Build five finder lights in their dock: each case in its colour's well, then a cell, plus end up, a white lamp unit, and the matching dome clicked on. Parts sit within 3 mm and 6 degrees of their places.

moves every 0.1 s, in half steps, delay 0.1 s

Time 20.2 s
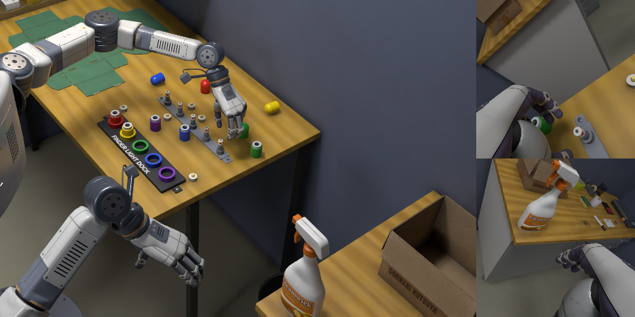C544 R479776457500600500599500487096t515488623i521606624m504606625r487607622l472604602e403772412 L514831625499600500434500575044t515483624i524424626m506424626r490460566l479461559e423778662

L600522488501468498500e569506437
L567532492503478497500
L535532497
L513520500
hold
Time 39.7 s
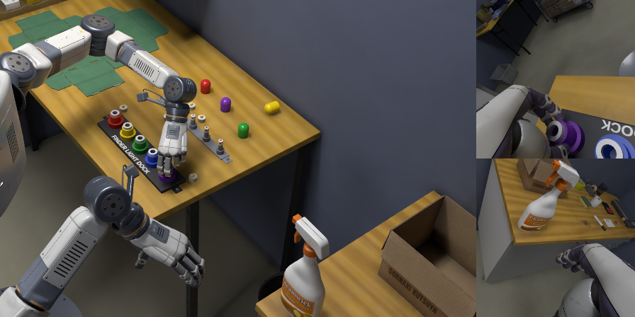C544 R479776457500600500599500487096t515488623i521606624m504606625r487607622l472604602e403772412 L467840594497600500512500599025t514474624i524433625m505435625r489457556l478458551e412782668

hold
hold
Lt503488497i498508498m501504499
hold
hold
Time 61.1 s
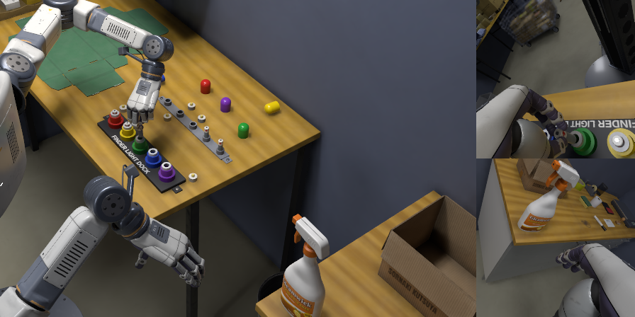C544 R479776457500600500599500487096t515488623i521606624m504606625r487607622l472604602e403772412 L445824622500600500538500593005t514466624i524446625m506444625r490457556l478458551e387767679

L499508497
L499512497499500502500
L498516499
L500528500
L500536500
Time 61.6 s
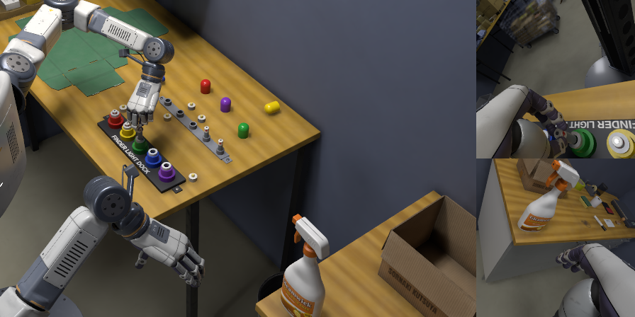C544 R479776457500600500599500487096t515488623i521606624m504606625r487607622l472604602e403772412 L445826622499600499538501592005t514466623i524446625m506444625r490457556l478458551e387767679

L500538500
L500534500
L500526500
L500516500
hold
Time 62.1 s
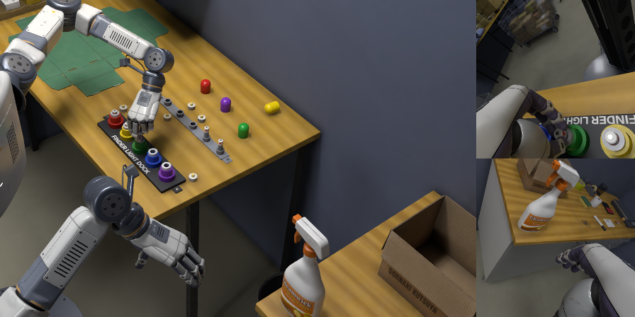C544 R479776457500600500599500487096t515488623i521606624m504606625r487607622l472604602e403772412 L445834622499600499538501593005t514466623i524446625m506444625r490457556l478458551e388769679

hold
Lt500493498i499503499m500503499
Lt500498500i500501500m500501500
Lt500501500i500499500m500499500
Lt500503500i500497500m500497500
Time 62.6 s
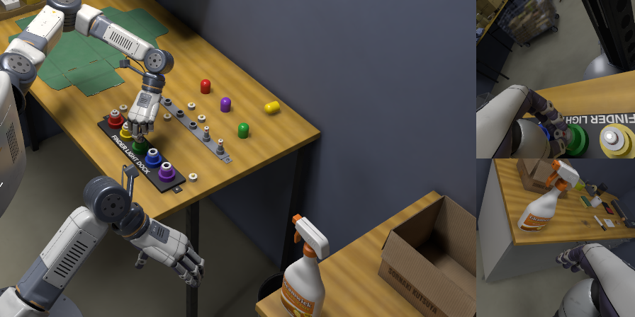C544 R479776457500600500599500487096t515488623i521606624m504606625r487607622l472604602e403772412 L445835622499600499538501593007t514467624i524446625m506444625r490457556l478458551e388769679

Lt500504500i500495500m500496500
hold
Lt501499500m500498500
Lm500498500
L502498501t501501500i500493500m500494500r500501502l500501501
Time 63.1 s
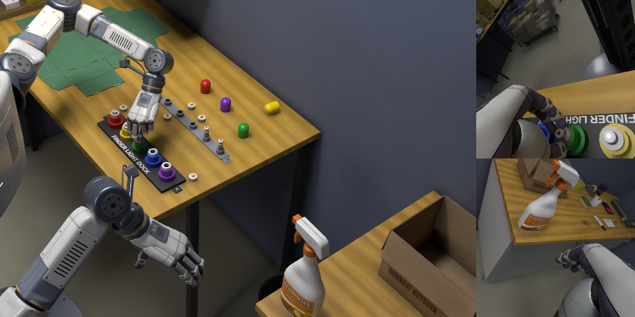C544 R479776457500600500599500487096t515488623i521606624m504606625r487607622l472604602e403772412 L445835622499600499538501593013t514469624i524441625m506440625r490457556l478458551e388769679

L506482502500498500500t500503500m500493500r500501504l501502503
L517466506500496500500l501502506
L550466515500486500500m501499500r500501506l500500504
L584480526500474500500l500500502
L609494532500466500500r500501505l500500502
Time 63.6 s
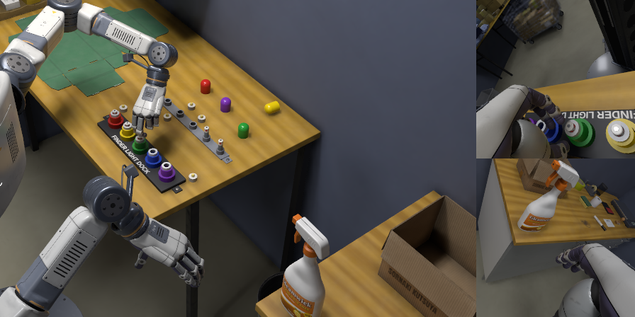C544 R478776457500600500599500487096t515488623i521606624m504606625r487607622l472604602e403772412 L453829625499600499530501595022t515472624i524435625m506434625r490459563l478460556e392770678

L616502537500464500500r500500502e559520483
L618504538501464498500r500500502e563520478
L616504537501464498500l501500501
L611508533501466498500
L607512534503468499500l500500501
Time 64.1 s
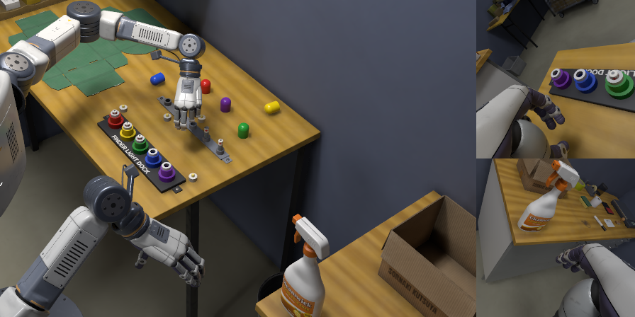C544 R479776457500600500599500487096t515488623i521606624m504606625r487607622l472604602e403772412 L478830632499600499504501600022t515472624i524435625m507434625r490460566l479460558e403774674

L584516526503474499500
L557516518503482499500l500501501
L529512508501490498500
L511506504
L502502501
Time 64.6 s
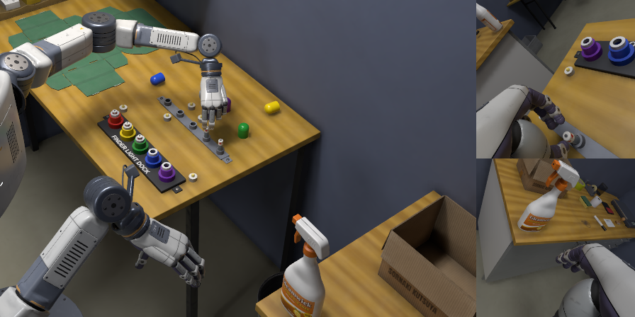C544 R479776457500600500599500487096t515488623i521606624m504606625r487607622l472604602e403772412 L494833637500600499487501599022t514472624i524435625m507434625r490460566l478461559e414779668

hold
hold
L498512499
L497522501503500499500t501497500i500504500m500504500
L497530501
L500526500t500497500i500504500m500504500
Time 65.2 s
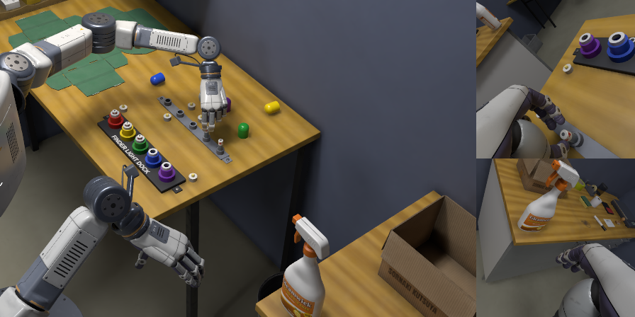C544 R479776457500600500599500487096t515488623i521606624m504606625r487607622l472604602e403772412 L494836637500600500487500599017t515470624i524437625m507437625r490460566l478461560e414780668

L500518500t500497500i500504500m500504500
Li500504500m500504500
L500500500t500497500i500504500m500504500
Lt500497500i500504500m500504500
Li500505500m500504500
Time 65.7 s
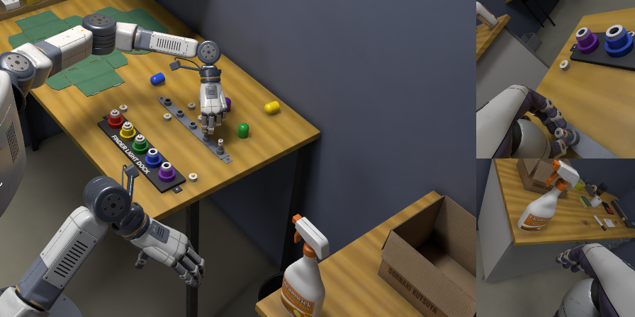C544 R479776457500600500599500487096t515488623i521606624m504606625r487607622l472604602e403772412 L494839637501600500487500599009t515467624i524442625m507442625r490460566l478461560e414780668

Lt500502500i499500500m500502500
Lt500495499i499502499m500501499r500500499
Lt501489497i499504498m499503498r500500497l501499498
Lt502484495i499506497m499505497
Lt502487496r500500497l501499497
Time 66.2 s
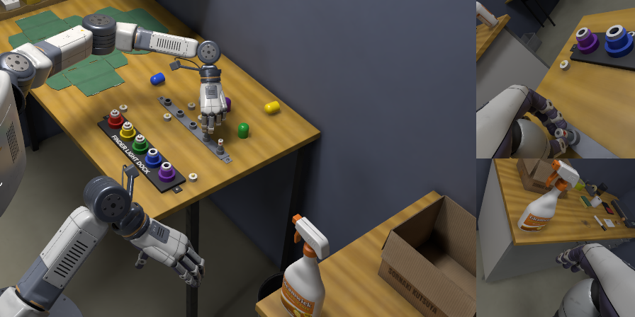C544 R479776457500600500599500487096t515488623i521606624m504606625r487607622l472604602e403772412 L494838637501600500487500599006t515465624i524444625m506444625r490460564l479461558e414780668

Lt501488496i498508498m500506498r500500497
L500488500i498508498l501500498
L498466499r500500497l500500498
L482450485500506500500l500500498
L452446462500518500500
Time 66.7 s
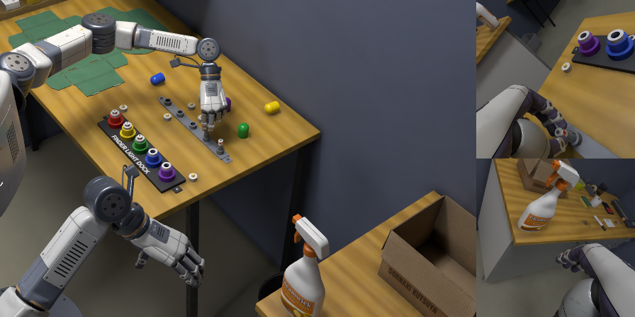C544 R479776457500600500599500487096t515488623i521606624m504606625r487607622l472604602e403772412 L493835637501600500487500599005t515464624i524443626m506445625r490460560l479460555e414780668

L423452441500530500500i498508497r500499497l500499498
L410456430500536500500e462474523
L406464429499538502500
L405466426499540502500r500499498l500499498
L406472429499538502500
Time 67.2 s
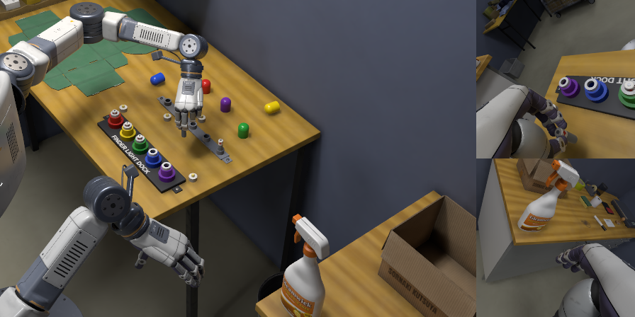C544 R479776457500600500599500487096t515488623i521606624m504606625r487607622l472604602e403772412 L473823621501600501516499599005t515464624i524444626m506445625r490459557l478459552e405774673

L407478427499538502500
L420496438499532502500r499498499
L445514457499522502500
L471524479497512501500
L488516492
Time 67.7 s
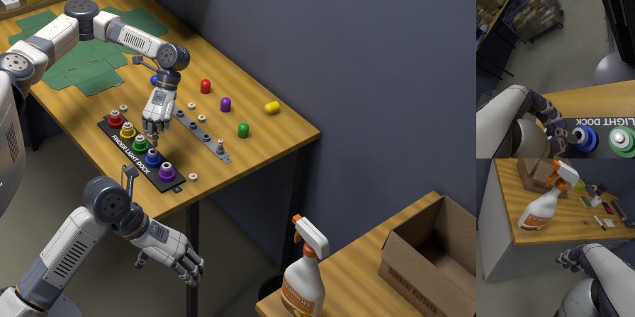C544 R479776457500600500599500487096t515488623i521606624m504606625r487607622l472604602e403772412 L456823608501600501538499592005t515464624i524444626m506445625r490457555l478458551e402773674

hold
hold
hold
L504504501497500503500
L503508503492500506500
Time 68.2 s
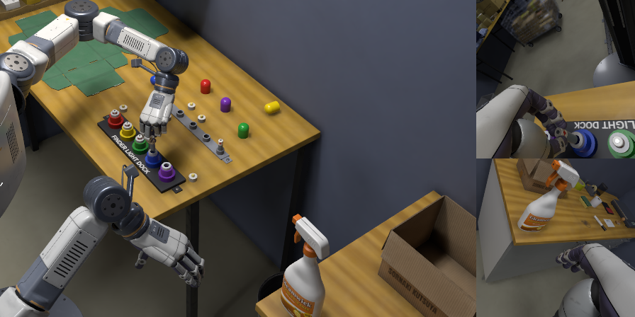C544 R479776457500600500599500487096t515488623i521606624m504606625r487607622l472604602e403772412 L456824608500600499539501592005t515464624i524444626m506445625r489457555l478458551e402774674

L503514503
L501518503
L500528500
L498536499
L500538500
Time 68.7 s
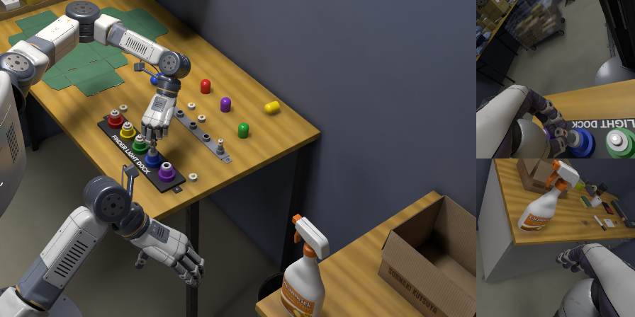C544 R479776457500600500599500487096t515488623i521606624m504606625r487607622l472604602e403772412 L456829608498600496539504592005t515464624i524444626m506445625r489457555l478458551e402775674

L500534500
L500524500
L500516500
hold
hold
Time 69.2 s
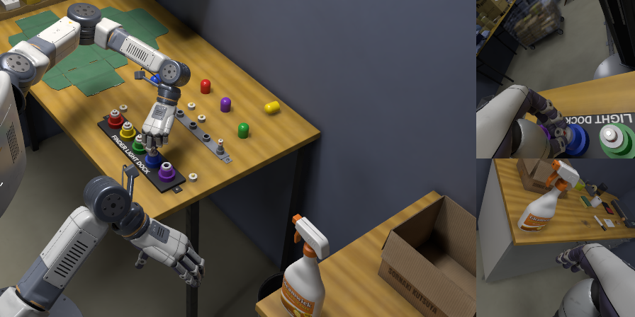C544 R479776457500600500599500487096t515488623i521606624m504606625r487607622l472604602e403772412 L456835608498600496539504592005t515464624i524444625m506445625r489457555l478458551e403776674

L500502500
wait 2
Lt500494499i499504499m500502499
Lt500499500i500499500m500501500
Lt500502500i500498500m500498500
Lt500503500i500495500m500495500
Lt500504500
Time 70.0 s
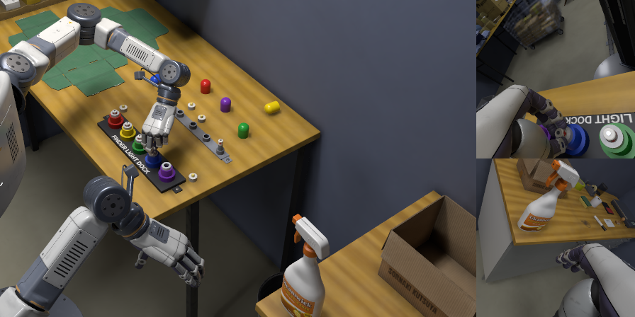C544 R479776457500600500599500487096t515488623i521606624m504606625r487607622l472604602e403772412 L456835608498600496539504592009t514467624i524443625m506443625r489457555l478458551e403776674

Li500496500
Lt500500499i500497500
Li500497500
L504490501t500502500i500493500m500494500r500501502l500501501
L508472503500498500500i500495500r500502506l501502505
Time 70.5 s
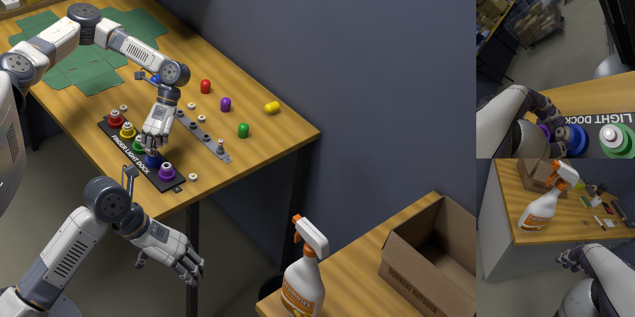C544 R479776457500600500599500487096t515488623i521606624m504606625r487607622l472604602e403772412 L456835608498600496539504592014t514469624i524438625m506440625r489457555l478458551e403776674

L533464509500490500500i500497500r500502504l501502504
L567474520503478499500t501502500r500501507l500500504
L598488528503468499500i500501500r500501505l500501504e540502482
L615498534503464499500r500501505l501501504
L618502538503462499500r500500502
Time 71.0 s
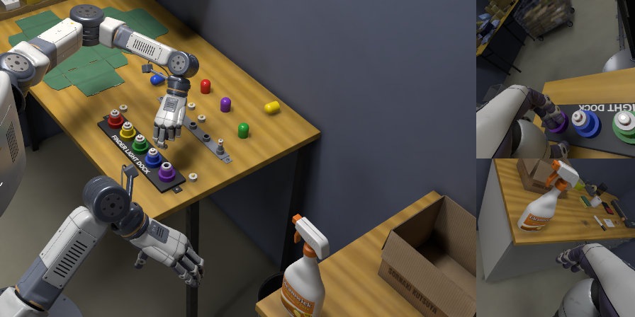C544 R479776457500600500599500487096t515488623i521606624m504606625r487607622l472604602e403772412 L470829612499600497524503597023t515472624i524434625m506434625r490460564l478461558e409776671

L614504536504464499500
L613506536504464499500
L609508532504466499500
L594512527503470497500
L571516521503478497500
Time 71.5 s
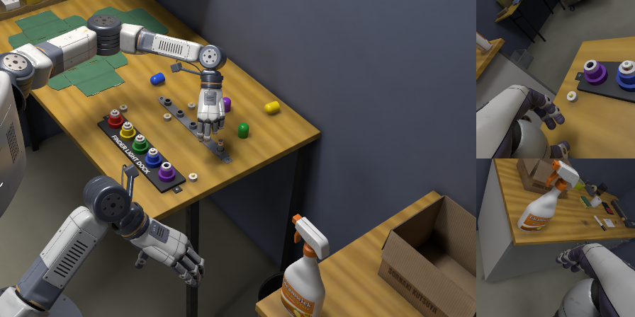C544 R479776457500600500599500487096t515488623i521606624m504606625r487607622l472604602e403772412 L497831621499600499495501600023t515472624i524434625m506434625r490459566l479461559e423780662

L542516513503486499500
L517510506
L504504501501498498500
hold
hold
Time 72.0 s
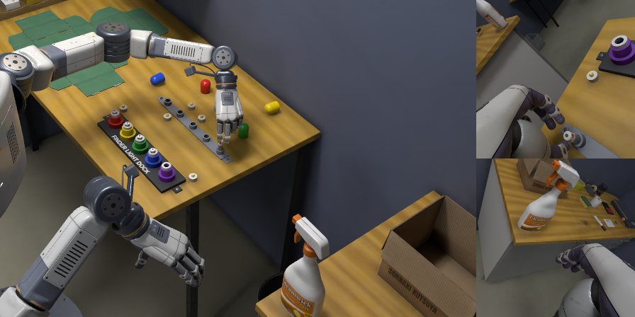C544 R479776457500600500599500487096t515488623i521606624m504606625r487607622l472604602e403772412 L505833623500600500486500599023t515472624i524434625m506434625r490459566l479461559e426781660

L499510502
L499522502t500497500i500504500m500504500
L499530502
L500528500t500497500i500504500m500504500
Lt500497500i500504500m500504500
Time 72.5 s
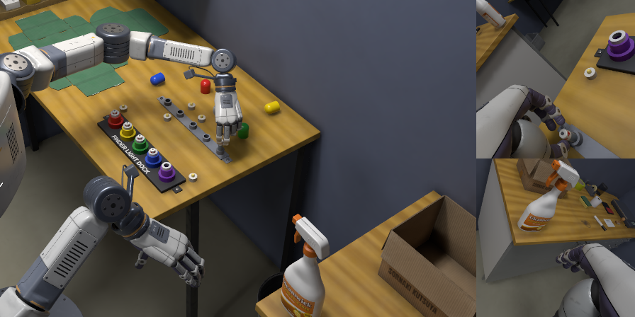C544 R479776457500600500599500487096t515488623i521606624m504606625r487607622l472604602e403772412 L505837624500600500486500599017t515470624i524438625m506437625r490459566l479461559e425783659

Li500504500m500504500
L500500500t500497500i500504500m500504500
Lt500497500i500504500m500504500
Li500504500m500504500
Lt500502500i500499500m500505500
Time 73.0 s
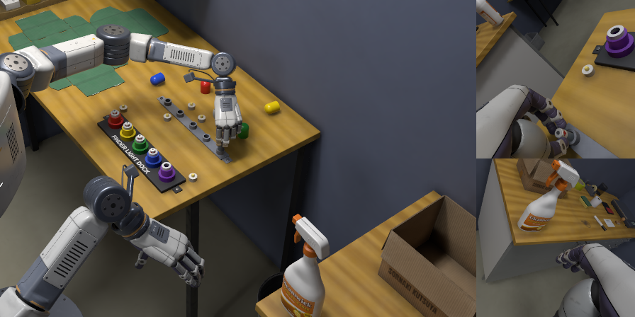C544 R479776457500600500599500487096t515488623i521606624m504606625r487607622l472604602e403772412 L504839623500600500486500599009t515467624i524443625m506443625r490459566l479461559e425783659

L500500500t500498500i500501500m500501500
Lt501492498i499504499m500502499r500500499l500500499
Lt501488497i499506498m500502498r500500497l501500497
Lt500492497i499504498m500502498
Lt500492497i499505498m500503498r500500497l501499497
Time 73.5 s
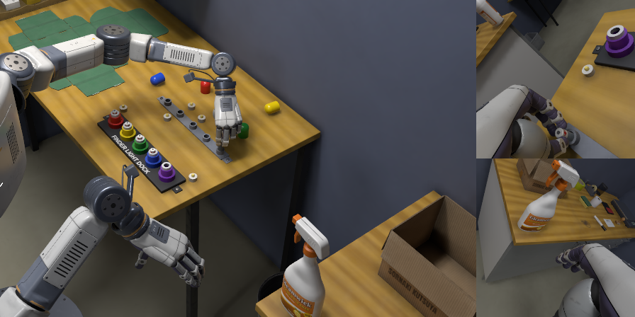C544 R479776457500600500599500487096t515488623i521606624m504606625r487607622l472604602e403772412 L504839623500600500486500599006t515465624i524443626m506445625r490460564l479461557e425783659

L500488500r500500497l501499498e499490502
L498466499t501492498l500500498e498480506
L482448485500496500500r500500497l500500498
L452448462500492500500
L423452441500488500500r500499497l500499498
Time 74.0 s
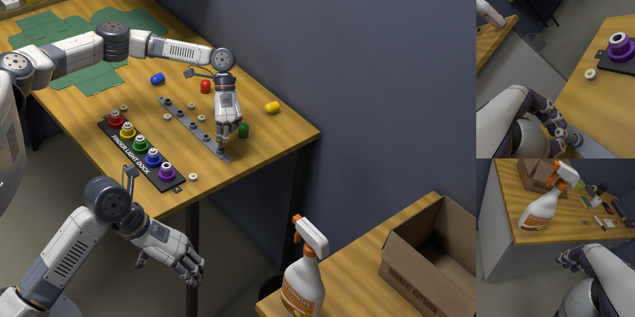C544 R479776457500600500599500487096t515488623i521606624m504606625r487607622l472604602e403772412 L504833623500600500486500599006t515465624i524443625m506444625r490460560l479461554e424780661

L408458431500486500500
L404462428498484499500t502490497i498507498m500504498r500499498
L405466426497484501500t502489497m499505498r500499498l500499499
L405472426497484501500t502488496i498508497
L409480428499484502500r500499499l500499499
